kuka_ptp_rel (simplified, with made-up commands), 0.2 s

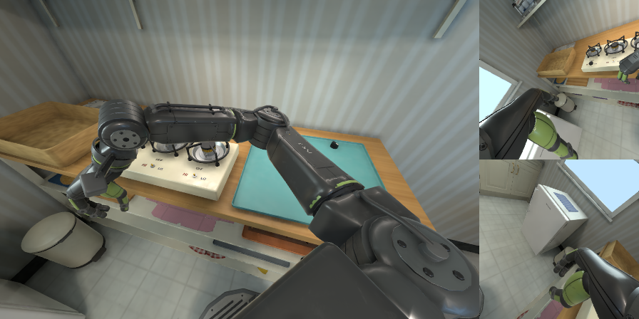R joints 89 15 -74 102 82 -69 17, 405 106 1028, -1 1 -100, 33 94 1, 27, tips 15 26 124, 23 68 125, 6 68 125, -10 40 66, -21 39 59. L joints 27 123 19 101 123 -89 20, 304 388 1289, 0 0 -100, -100 0 0, 96, tips 15 12 123, 21 -106 124, 4 -106 125, -13 -107 122, -28 -104 102. Torso joints 385. Base. Head -32 43. Camera 92 -40 1360, 62 -38 -68, -52 -85 0

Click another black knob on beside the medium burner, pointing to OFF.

R: PTP_REL {A1 -0.30, A2 8.64, A3 -0.31, A4 7.50, A5 -4.26, A6 -1.21, A7 9.36}
R: GRIP(26.5)
L: PTP_REL {A1 0.10, A2 -0.15, A3 -0.11, A4 -0.05, A5 -0.09, A6 -0.06, A7 -0.10}
